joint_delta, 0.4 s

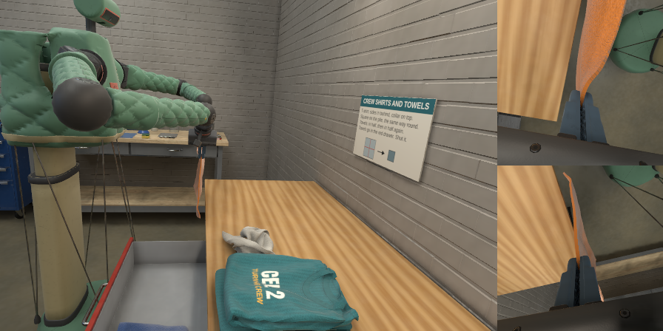R joints 64 70 -78 132 92 -61 -33, 541 -215 1108, -3 50 -87, -100 0 3, 3. L joints 82 59 -96 133 81 -79 -15, 542 198 1102, -3 -9 -100, -100 0 3, 3. Torso joints 872. Base. Camera 542 -1461 1387, 16 96 -24, 99 -14 7

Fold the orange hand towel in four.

R476478469459493513481499 L467483474458489525476498
